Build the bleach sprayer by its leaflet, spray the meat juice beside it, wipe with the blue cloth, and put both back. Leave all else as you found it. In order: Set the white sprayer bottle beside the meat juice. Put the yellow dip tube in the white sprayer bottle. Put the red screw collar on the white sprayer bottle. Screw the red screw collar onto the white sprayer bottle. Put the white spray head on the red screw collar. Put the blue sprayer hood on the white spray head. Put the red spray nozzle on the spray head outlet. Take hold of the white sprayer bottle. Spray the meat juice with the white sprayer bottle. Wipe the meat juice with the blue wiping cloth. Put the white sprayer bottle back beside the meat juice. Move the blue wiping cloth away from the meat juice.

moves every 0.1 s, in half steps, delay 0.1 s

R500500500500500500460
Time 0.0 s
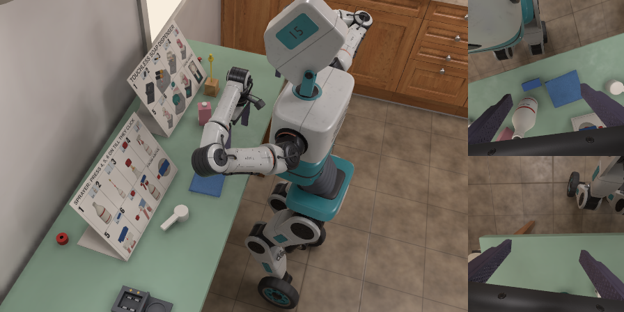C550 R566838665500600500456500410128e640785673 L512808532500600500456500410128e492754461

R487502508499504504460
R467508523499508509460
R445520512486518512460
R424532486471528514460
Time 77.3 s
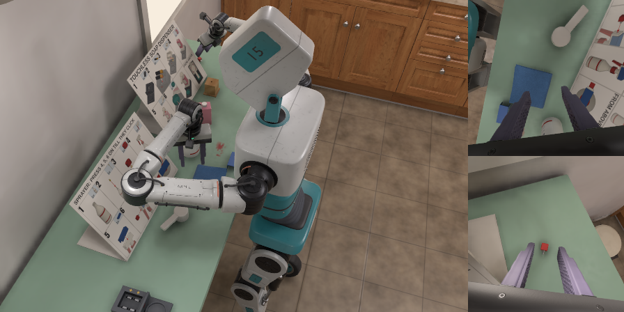C550 R473851705466587535571500570044e554779635 L476825517500600504401500486058e443766447

L567548567503524500500
L569548566500524500500
L569546566500522500500
L567546567502522501500
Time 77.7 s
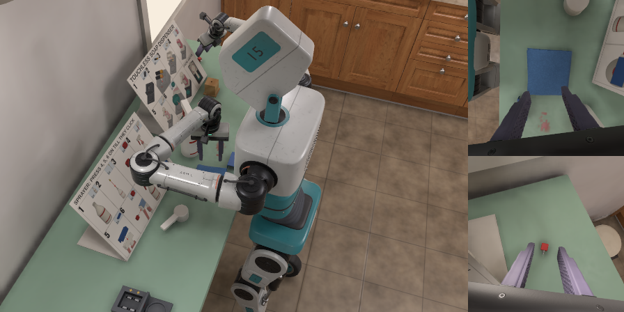C550 R473851705466587535571500570044e554779635 L492836531501600504400500505058e446771469

L565546563502522501500
L560542560502520501500
L549532549501516498500
L533522533501512498500
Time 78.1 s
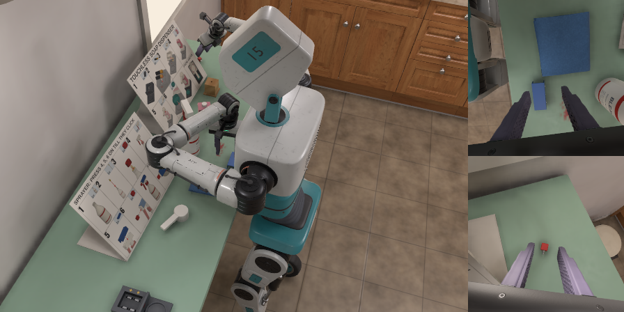C550 R473851705466587535571500570044e554779635 L506846545500600503402499521058e455776488

L516512516
hold
hold
hold
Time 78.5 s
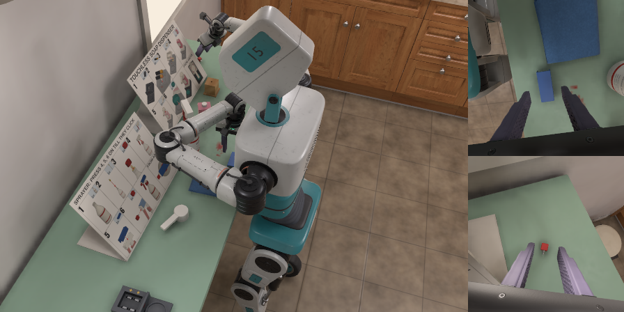C550 R473851705466587535571500570044e554779635 L511849550501600504404500527058e459778493

L500518500
L500536500
L500548500
L500552500
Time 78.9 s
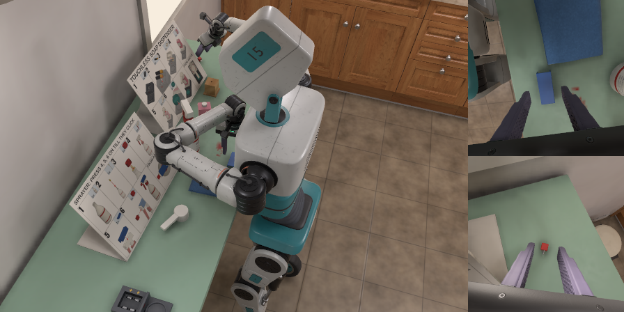C550 R473851705465587535571500570044e554779635 L511853550501600504404500526058e459780493

L500546500
L500534500500500500460
L500518500502502501460
L500506500502502501460
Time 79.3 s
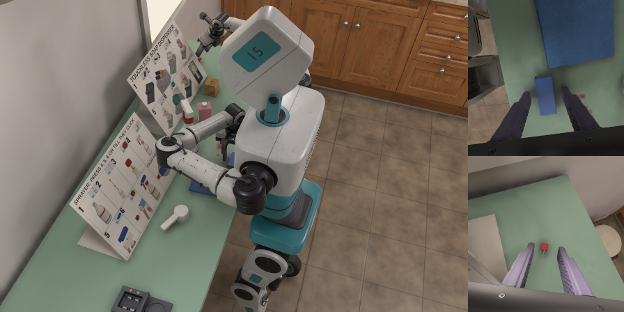C550 R473851705466587535571500570044e554779635 L511863550501600504404500526058e459784493

L500500500500500500500
L500500500500498500461
L502500501500500500500
L502496501
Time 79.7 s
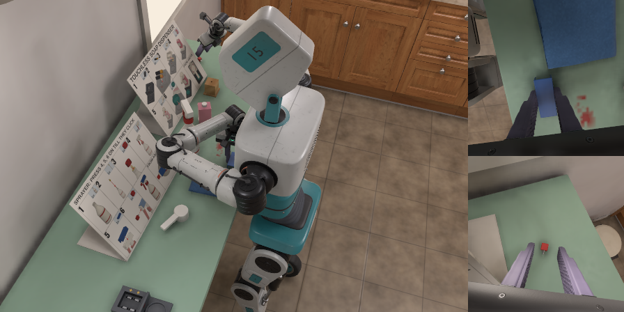C550 R473851705466587535571500570044e554779635 L511864550501600504404499527030e460785493

L500478500
L500458500
L498452499
L500458500
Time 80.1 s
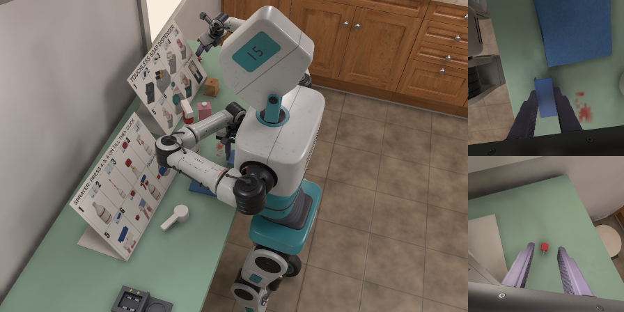C550 R473851705466587535571500570044e554779635 L511859550501600504404499527030e459782493

L500476500
hold
hold
L500500500
L500498500500498500500
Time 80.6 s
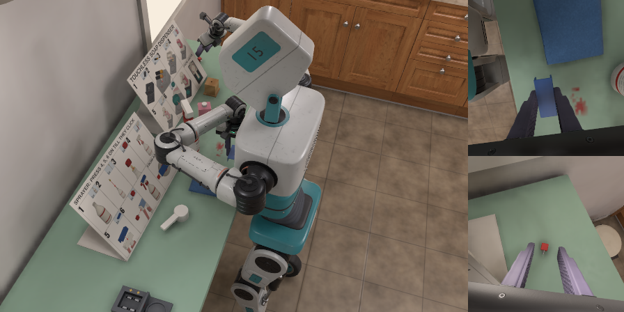C550 R473851705466587535571500570044e554779635 L511853550501600504404499527030e459779493

L494484501498486499500
L486468502498470499500
L478452504497456498500
L473442503496446495500
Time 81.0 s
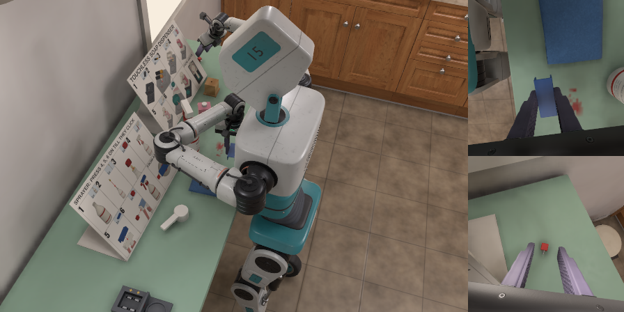C550 R473851705465587535571500570044e554779635 L510850550501600504401500516030e458778493

L469436505496438495500
L469434505497436498500
L470434504497438498500
L470434504495438497500
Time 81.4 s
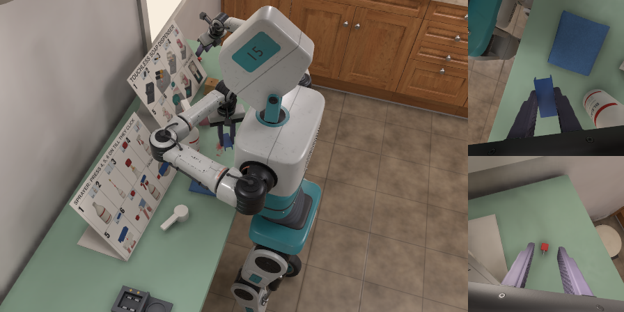C550 R473851705465587535571500570044e554779635 L503836551503600502404503471030e456771490

L469434505495438497500
L471434506495438497500
L472434505498438496500
L470432504498436496500
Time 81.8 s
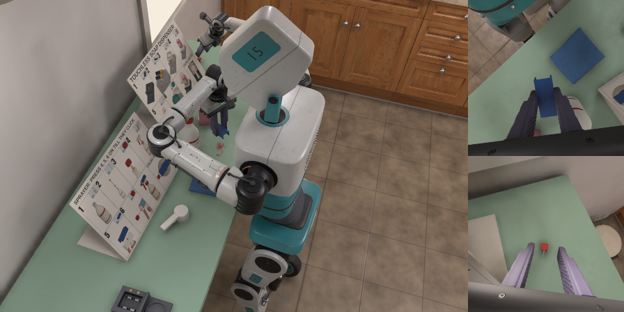C550 R473851705465587535571500570044e554779635 L497821552505600500429504430030e456764488

L469432505497436498500
L471436506495438497500
L473442508495438497500e508446489
L472448505497438498500e509444484
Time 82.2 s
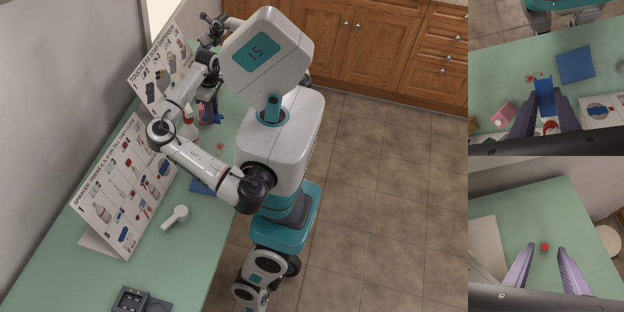C550 R473851705465587535571500570044e554779635 L490806553507600501470503405030e456756486

L475456504498438499500
L478466504497438500500
L478476504496438499500
L479484505494438501500
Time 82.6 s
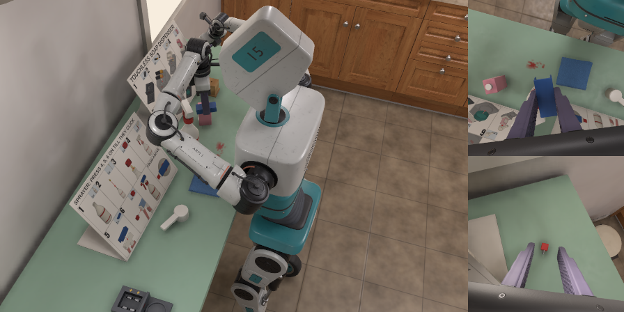C550 R473851705465587535571500570044e554779635 L485796554508600502517501402030e458746483

L480492503496436502500
L483500503496436502500
L484504501496438502500
L483504503495438504500
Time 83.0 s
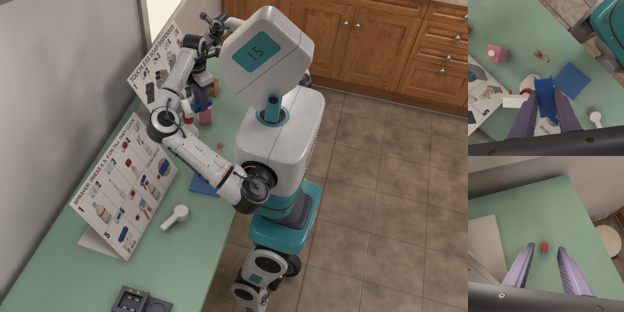C550 R473851705465587535571500570044e554779635 L481794555506600502561498421030e459742483

L483502503495438504500
L484504501496438502500
L484504501496438502500
L483504500493436503500
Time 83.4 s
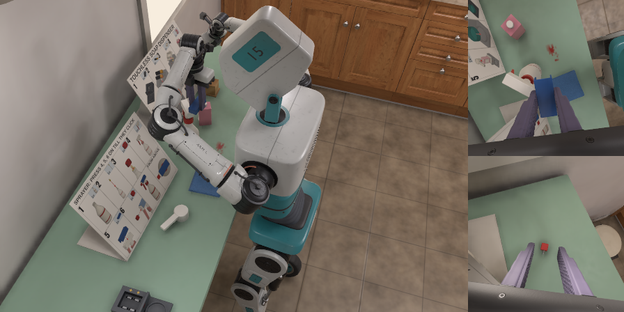C550 R473851705465587535571500570044e554779635 L477795556504600501591497458030e460740483

L484504501493436503500
L484504501496438502500
L484504501496440502500e509486501
L484504501496444502500
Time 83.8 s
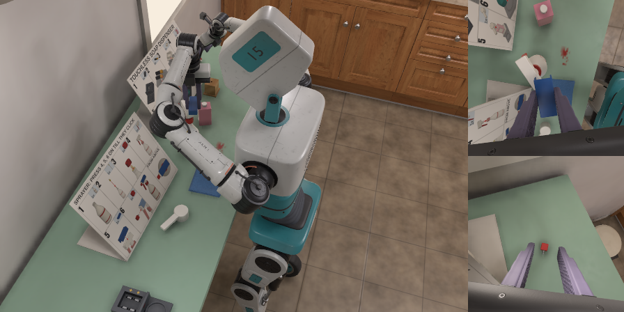C550 R473851705466587535571500570044e554779635 L473796556503600498600498506030e462738484

L492516501496460502500
L494528501499476502500
L497522500499490502500
hold
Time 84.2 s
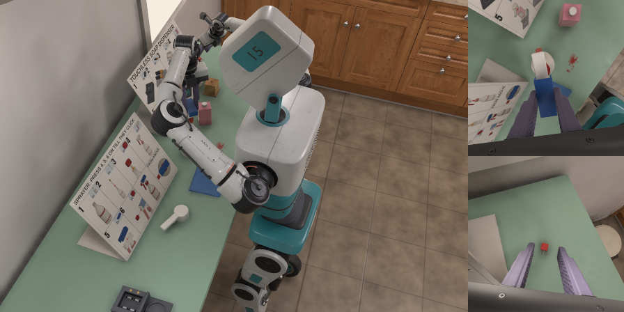C550 R473851705465587535571500570044e554779635 L471799556502600496593499537030e463738484

hold
hold
L492502514
L488504528
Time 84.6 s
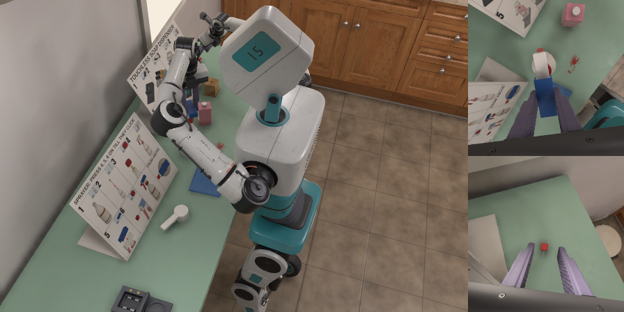C550 R473851705466587535571500570044e554779635 L471800556502600495593500538030e463738485

L487504532500498500500
L489504529
L493502517
hold
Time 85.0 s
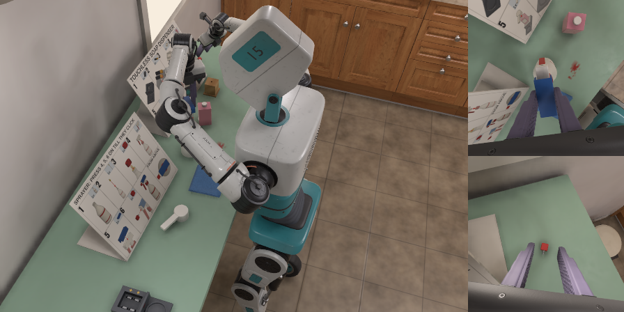C550 R473851705466587535571500570044e554779635 L468801562502600495592500538030e466740491

hold
hold
L500502500
L500508500
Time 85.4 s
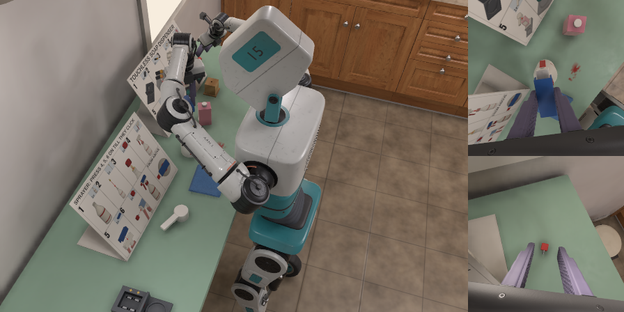C550 R473851705465587535571500570044e554779635 L468801563502600496592500538030e466741491

L500512500
L499510502
L498510503
L499512504
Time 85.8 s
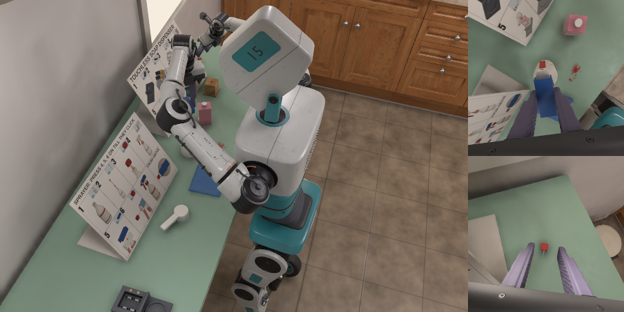C550 R473851705465587535571500570044e554779635 L468803563502600496592500538030e466741491

L499510504
L499510502
L500510500
L500512500
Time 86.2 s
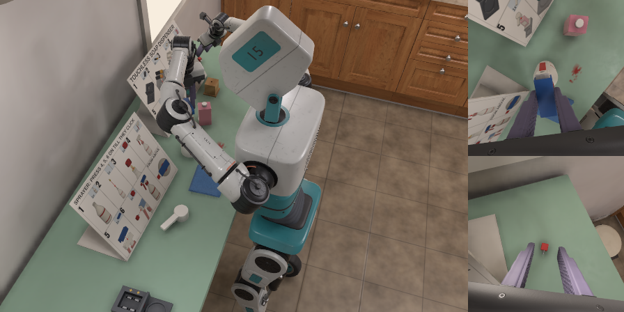C550 R473851705466587535571500570044e554779635 L468805564502600495592500538030e465743492

L500512500
L500512500
L500514500
L500520500
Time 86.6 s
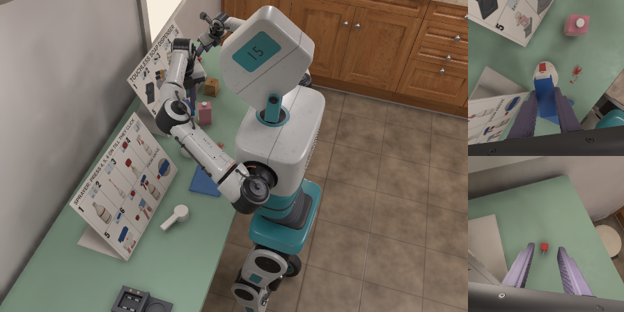C550 R473851705465587535571500570044e554779635 L468807564502600496592500538030e465743492

L500524500
L499500502500500500500
hold
hold
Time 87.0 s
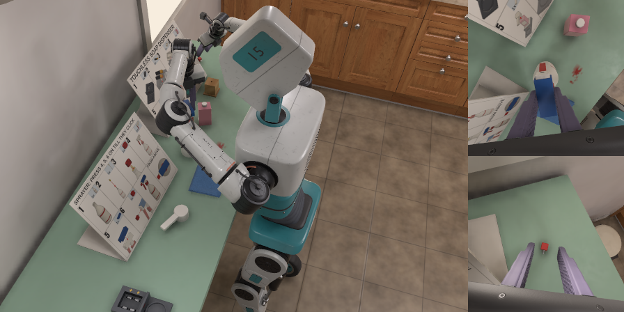C550 R473851705465587535571500570044e554779635 L468807564502600496592500538030e465743492

hold
hold
L500500500
R500502500 L500500500498500499522
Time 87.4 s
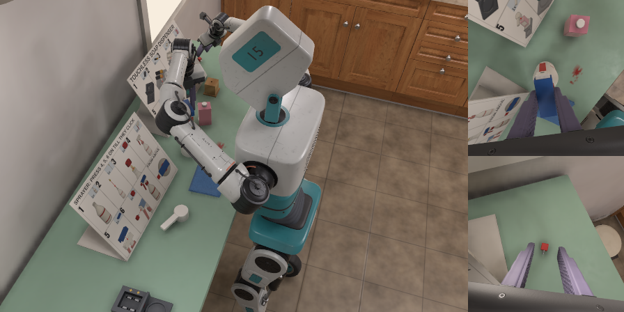C550 R473851705465587535571500570044e554779635 L468807564502600496592500538030e465743492

R495512504500506500500
R489526509500514500500 L503500500
R485538514500516500500
R483542517500512500500
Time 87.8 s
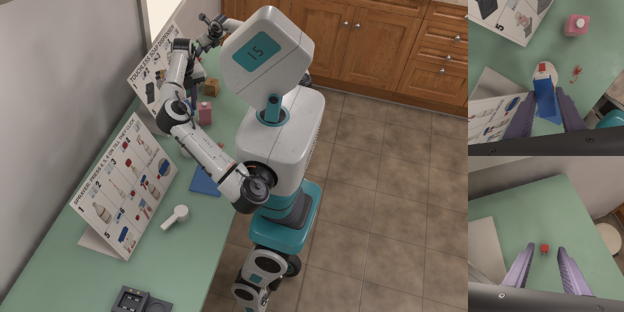C550 R472854706467587536574500567044e551780634 L468807564502600496592500538049e465743492

R486536517500508500500
R489528512500504500460 L500498500
R495516507503500500460 L500482500
R499506502503500500460 L499462502502500501506
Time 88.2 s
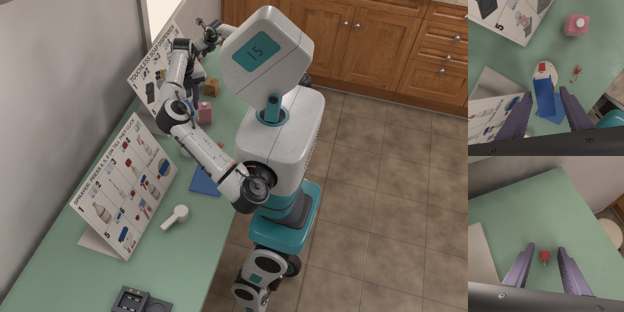C550 R469861709470587538579501562044e540785631 L468807564502600495592500538052e465743492

R502500501500500500500 L500448503511500505500
R502500501500500500471 L498444503524500512500
R500500500500500500500 L496460502539500518500
L497484500548500522500
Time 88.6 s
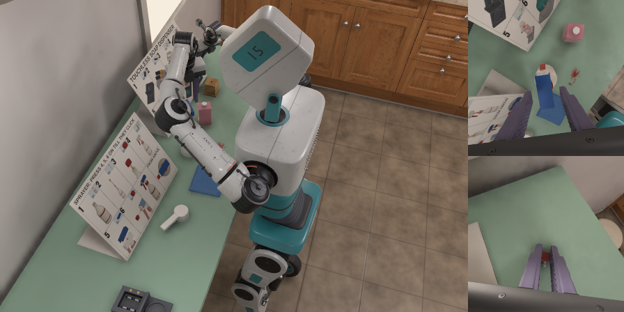C550 R469862709470587539579500562015e540786631 L468797565498600505592500538052e465737487

L500494500551500521500
L502496497551500521500
L505502489551500521500
R500496500 L509508480551502521500
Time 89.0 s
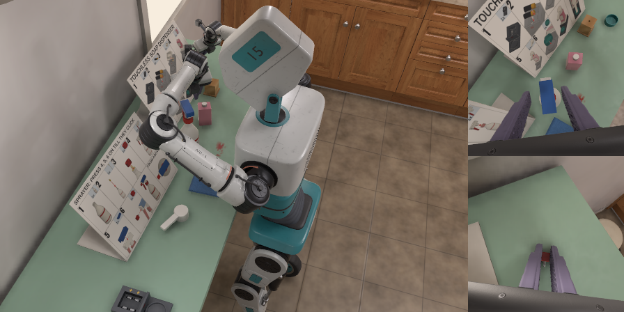C550 R469862709470587538579500562015e540786631 L467794565481589541592502539058e457732465

R500480500 L516516467548502519500
R499462502 L520522458543502518500
R500456500 L521522463535502513500
R498460499 L515518472526500509500
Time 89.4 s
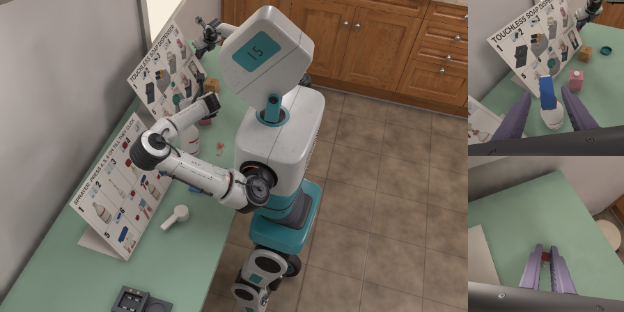C550 R469858710470587539579500562015e541784631 L470797558469565570592502539058e454733449

R502476501 L507510483514500505500
R502490501 L503504495
R500498500
L499500502500500500500
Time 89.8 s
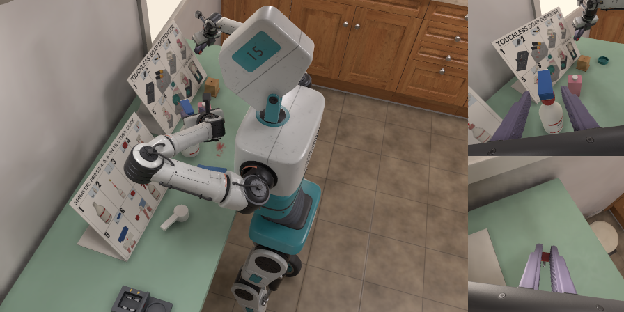C550 R469852710470587539579500562015e543781632 L472800554467554578592500539058e450740445

hold
R500500497 L500500500
R506490485499504494500 L495508511
R517476466498508489500 L489518526
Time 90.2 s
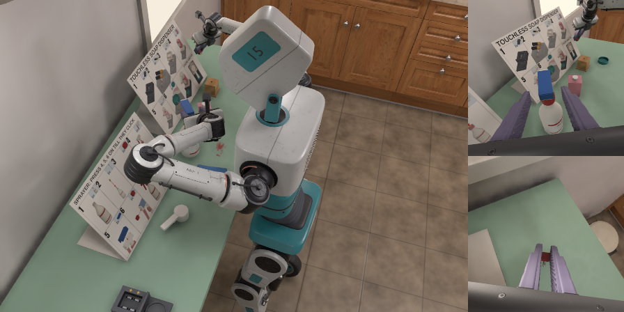C550 R469852709470587538579500562015e543781632 L472800554467554578592500539058e450740445

R526462442494512481500 L485524536
R534452424493518475500 L482526539e495520535
R540444416492520473500 L483524537e497512532
R543442412492522470500 L486522530500498500460e496512527
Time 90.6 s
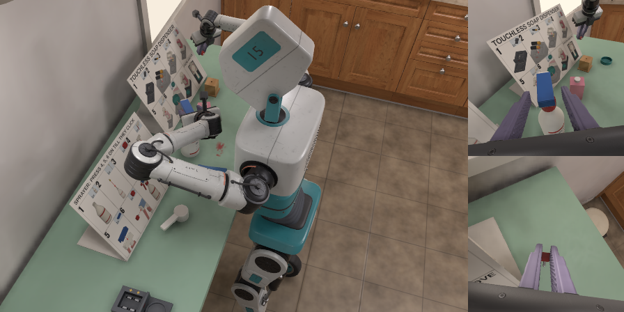C550 R474845697484591538583491555015e549775634 L469805561467554578592500539058e448744452

R539442410492522470500 L492512519500500500460e498510516
R536442408492520473500 L495504507500500500460e499506504
R527444404492518477500 L500500500500500500460
R517448400494514481500 L501500498500500500490
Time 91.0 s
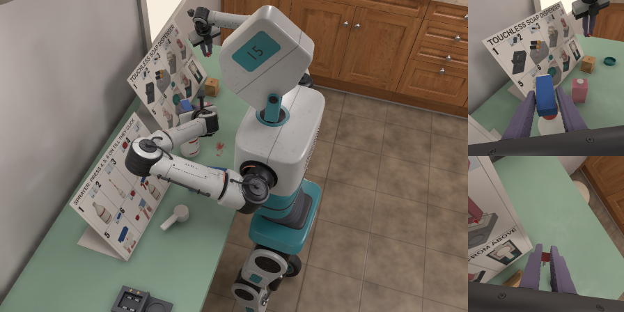C550 R482832678508593535588476542015e549768634 L467808565467554577592500539030e448746455

R504456397497510490500 L500500500500500500490
R492460397500508497500 L501500498500500500490
R482466397500504503500e485480494
R471474396501500508500
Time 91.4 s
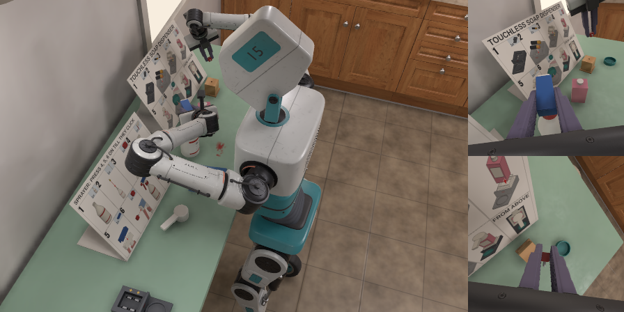C550 R483821656518593533589471535015e546765633 L467808565467554577592500539030e448746455

R464478396502498514500
R461480396504498518500e477484491
R461480396504498518500e469470485
R460478398506496516500e464468482
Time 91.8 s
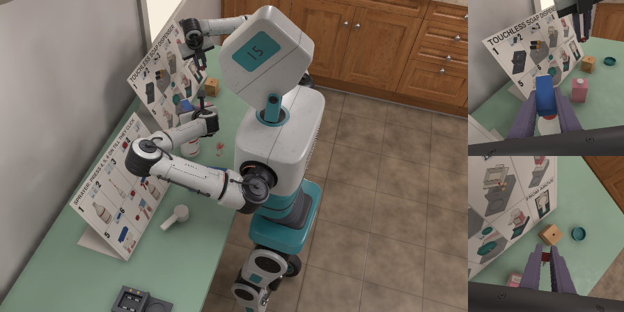C550 R476816634508593536591478535015e542761632 L467808565467554577592500539030e448746456

R461478399506496516500e459462475
R461480399504496518500e455462470
R461480399504496518500e450468467
R461480399504496518500e447464460
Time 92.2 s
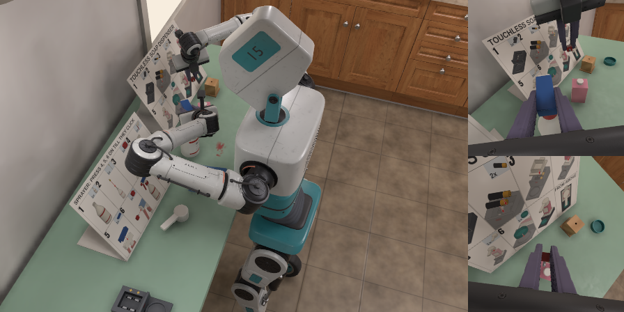C550 R467811612495591541592489536015e533753626 L467808565467554577592500539030e448746455

R465480404504498515500e449458454 L500500500
R472482412504498512500e450466452
R485486428503498510500
R499494446501498506500e478480472
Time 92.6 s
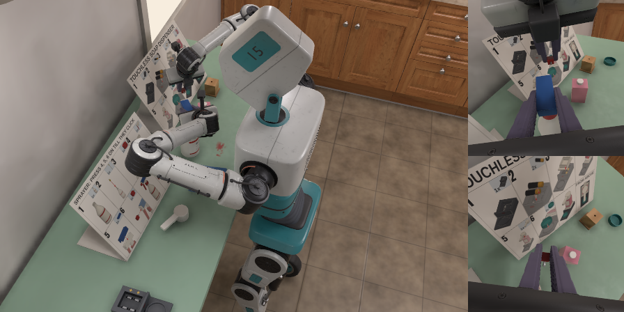C550 R460807591484588545593498538015e521745617 L467808565467554577592500539030e448746456

R505498469e492484484
hold
hold
hold
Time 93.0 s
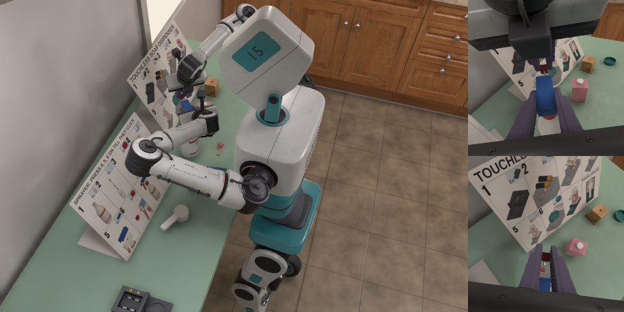C550 R460806583481587545592500539015e518742612 L467808565467554577592500539030e448746456

R501500498
R502500497
R503500492
R503500490
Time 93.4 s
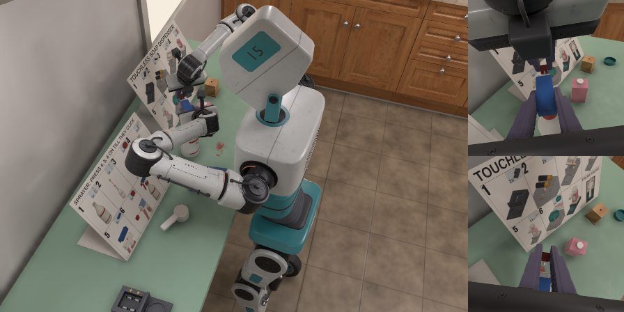C550 R460806583481587545592500539015e518742612 L467808565467554577592500539030e448746456

R504500488502500501500
R504500488
R503498490e499490492
R505498489e500486493
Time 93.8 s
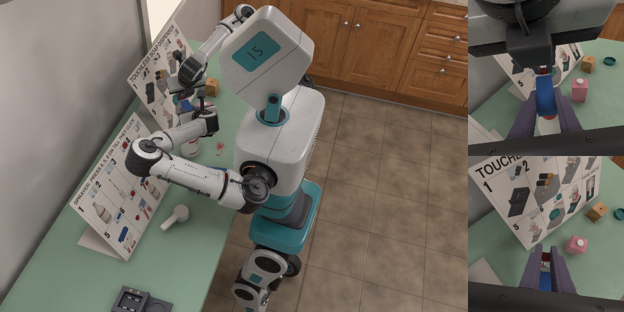C550 R461806581480587546592500539015e517742611 L467808565467554578592500539030e448746455

R506500487e500488493
R506500485e499488492
R506500482e499490492
R507500480e499490492
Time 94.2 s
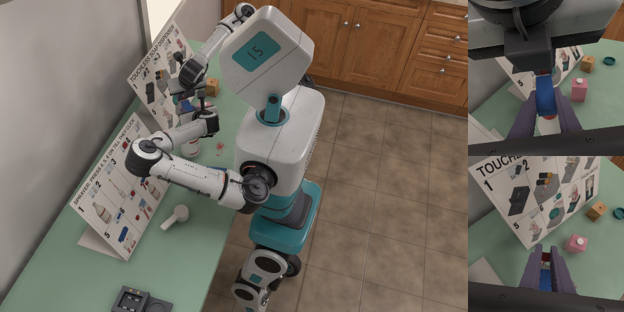C550 R461806579480586547592500538015e517739609 L467808565467554578592500539030e448746455

R508500479e499490492
R508500479
R508500479
R507500476
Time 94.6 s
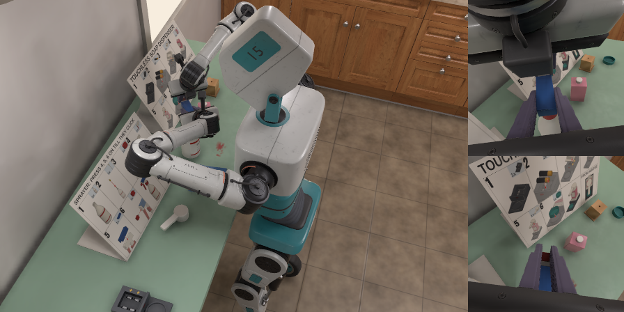C550 R462806577480586547592500538015e516737608 L468808564467554577592500539030e448746455

R500500500498500499500 L500500500
hold
R498500503497500500500
hold
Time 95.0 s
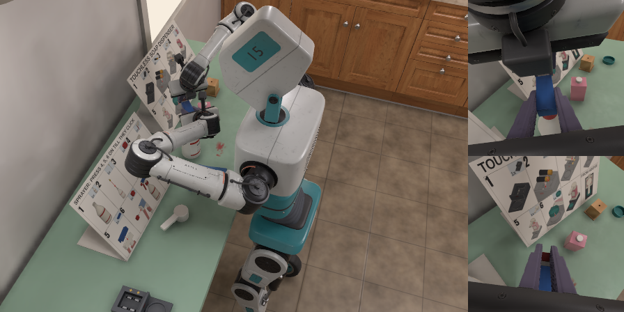C550 R462806577481586547592500538015e516737608 L468808564467554577592500539030e448746455

R498498499500500500500
hold
R498498499498500499521 L499500502500500500522
hold
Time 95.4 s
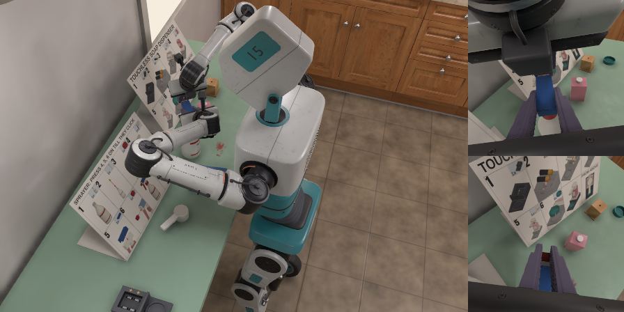C550 R462806577481586546592500538015e516737608 L468808564467554577592500539030e448746455

hold
hold
hold
hold
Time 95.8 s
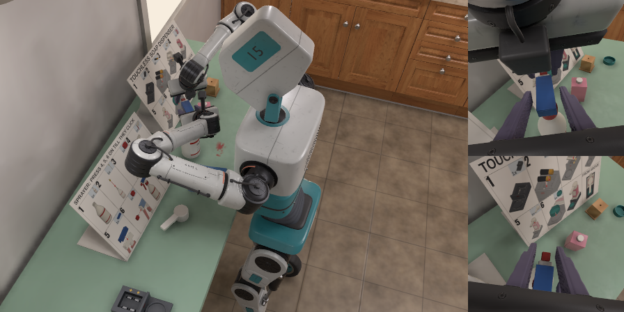C550 R462806577481587546592500539036e516737608 L468808564467554577592500539052e448746455

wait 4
R501498498 L502498497
R504484491 L507488483
R504466481497500500500 L513482468500502500540
R493456465488500496500 L521490453502506501540
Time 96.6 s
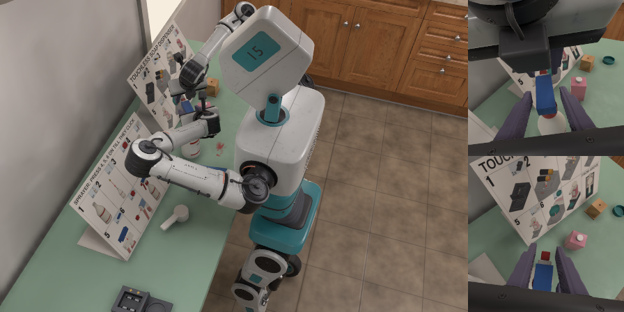C550 R462805576481587546592500538036e516737608 L468807563467554577592500539052e448745454

R475458455478500489500 L521510446503512502540e494512442
R451478455467500484500 L512548459504518501540e484548442
R436498462460500484500 L503576478504522501540e478582448
R449506476468500487500 L503578490504522501540e481602450
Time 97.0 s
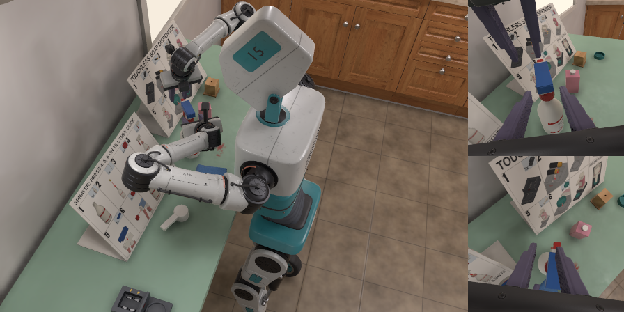C550 R457797567487594531592500538036e514736604 L472809553473552581595501531052e446749442

R469504485480498493500 L503562492504518501540e492630443
R479502488488500496500 L504554491503516502540e505652430
R487500491491500499500 L495562489502516501523e522632435
L486576492500516500500e524586449
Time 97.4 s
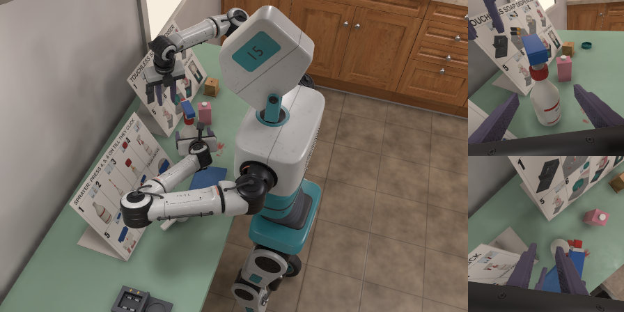C550 R449797563495599513592500538036e509741602 L473824551485549586599501517114e444777430

R499500502 L484570498498514499500e518548468
L484550501496510499500e508522489
L489528502496506499500e503510500
L494512501e500502500
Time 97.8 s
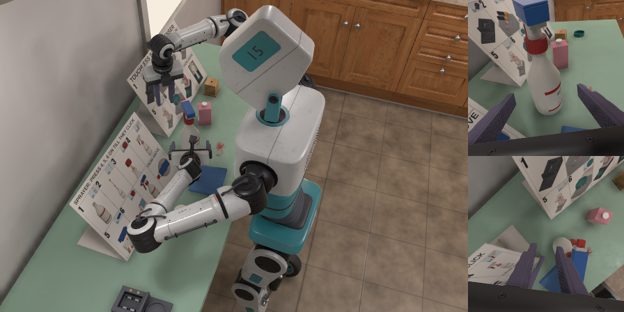C550 R448797563495599511592501539036e509741602 L469838550494551586600501507116e448790423

hold
hold
L500500503
L500508517e501522516
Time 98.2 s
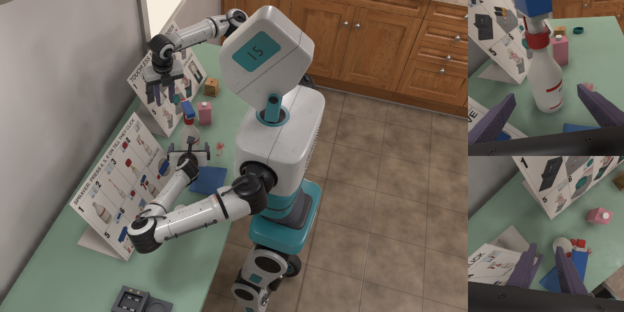C550 R448797563495599512592501539036e509741602 L469840550495552586600500505116e448790423

L497520535e502540528
L498528548e505552541
L498530555e510560544
R500502500 L497530552e513556544
